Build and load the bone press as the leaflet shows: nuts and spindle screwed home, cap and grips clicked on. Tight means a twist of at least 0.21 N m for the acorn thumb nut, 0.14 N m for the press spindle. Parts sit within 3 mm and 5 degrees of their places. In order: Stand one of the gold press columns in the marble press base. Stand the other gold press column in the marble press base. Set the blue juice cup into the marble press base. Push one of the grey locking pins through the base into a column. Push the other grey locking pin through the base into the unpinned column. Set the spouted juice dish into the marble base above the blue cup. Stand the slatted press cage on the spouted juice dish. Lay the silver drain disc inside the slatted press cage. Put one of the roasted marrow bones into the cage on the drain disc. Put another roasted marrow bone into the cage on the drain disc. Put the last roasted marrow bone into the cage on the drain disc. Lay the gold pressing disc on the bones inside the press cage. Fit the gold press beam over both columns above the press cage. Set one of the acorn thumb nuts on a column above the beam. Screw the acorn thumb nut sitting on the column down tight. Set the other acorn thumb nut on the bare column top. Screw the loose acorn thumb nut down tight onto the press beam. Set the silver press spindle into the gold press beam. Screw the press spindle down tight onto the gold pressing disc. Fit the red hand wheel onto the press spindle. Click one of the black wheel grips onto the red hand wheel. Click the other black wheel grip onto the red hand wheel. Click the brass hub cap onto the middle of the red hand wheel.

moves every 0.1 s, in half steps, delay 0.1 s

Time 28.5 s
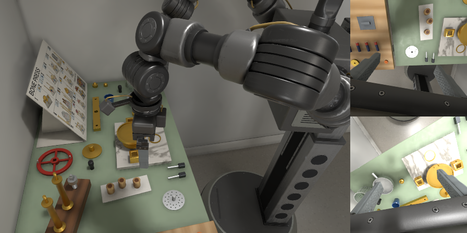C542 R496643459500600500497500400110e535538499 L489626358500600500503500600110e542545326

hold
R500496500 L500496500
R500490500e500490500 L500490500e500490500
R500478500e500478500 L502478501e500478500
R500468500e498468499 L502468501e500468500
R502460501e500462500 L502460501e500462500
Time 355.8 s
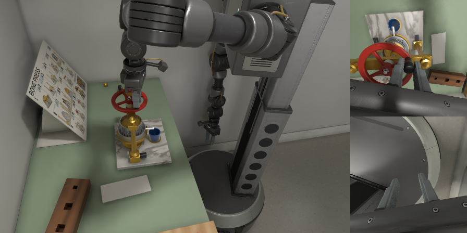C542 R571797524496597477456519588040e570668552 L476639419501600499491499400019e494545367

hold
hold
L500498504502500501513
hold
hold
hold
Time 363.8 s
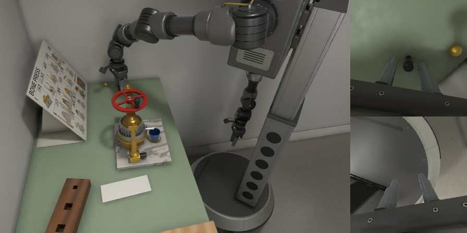C542 R607797524486597481502519598040e620667549 L441699521500600500444500583042e483598483

hold
L500500500500500500460
L500500500500500500460
L502500501500500500460
hold
L500500500500500500473
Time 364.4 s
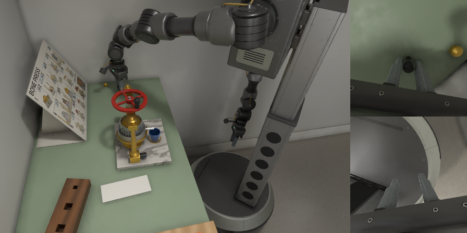C542 R607797524486597481502519598040e620667549 L441699521500600500444500583019e483598483

hold
hold
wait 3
L499478494
L496456488
L489434469
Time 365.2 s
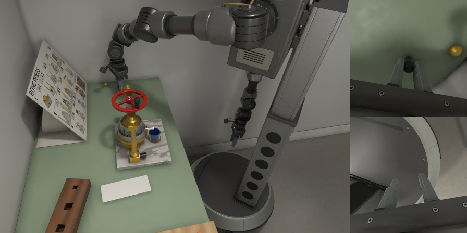C542 R607797524486597481502519598040e620667549 L440695520500600500444500583019e480593480

L487422449
L486414437
L489416431
L493420429
L497420427
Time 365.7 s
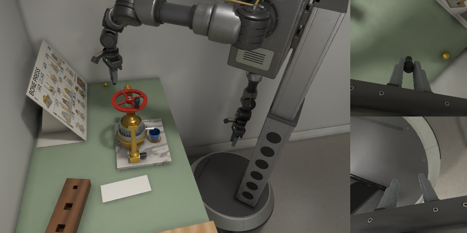C542 R607797524486597481502519598040e620667549 L437673504500600501444499583019e467570459

L501424423
L503426421
L506426419498498499500
L512430418
L517434416
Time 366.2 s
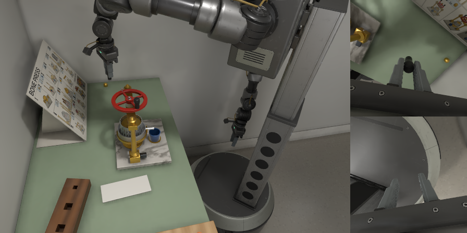C542 R607797524486597481502519598040e620667549 L439654484499600500443499583019e464553436

L523436415e508466398
L528440414e511480393
L532446412
L539452411
L547458414
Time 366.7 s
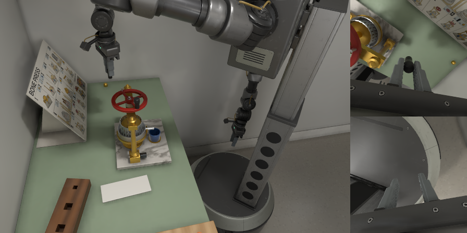C542 R607797524486597481502519598040e620667549 L447638461499600500444499583019e468545408

L554466418
L555476424
L547490440
L536500459
L519504481
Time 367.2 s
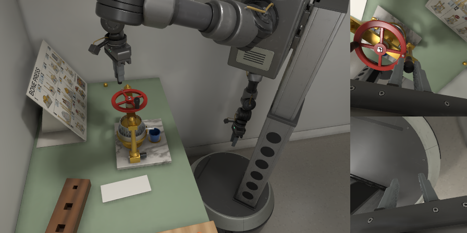C542 R608797524486597481502519598040e620667549 L459633443499600500443499582019e476545388

hold
hold
hold
L501500498
L501504498
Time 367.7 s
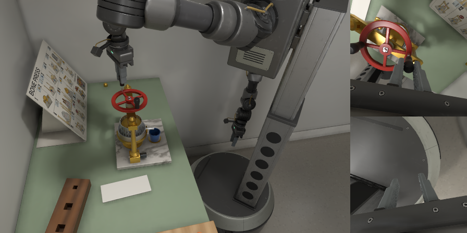C542 R607797524486597481502519598040e620667549 L460633443500600500443500582019e476545388

L498510499e500498500
L498512499
L499510502
L500510500
L500512500
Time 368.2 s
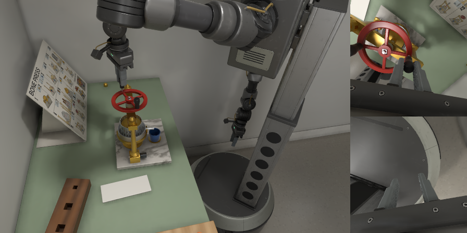C542 R607797524486597481502519598040e620667549 L460636443500600500443500582019e476546388

L500512500
L500510500
L500506500
hold
hold
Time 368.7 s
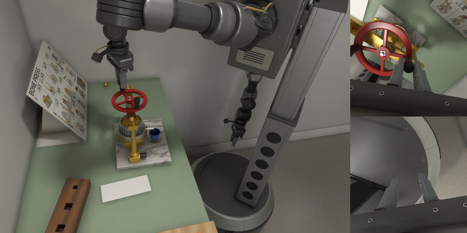C542 R607797524486597481502519598040e620667549 L460638443500600500443500582019e475547388

hold
L500502500
L500506500
L500510500
L500512500
L500512500
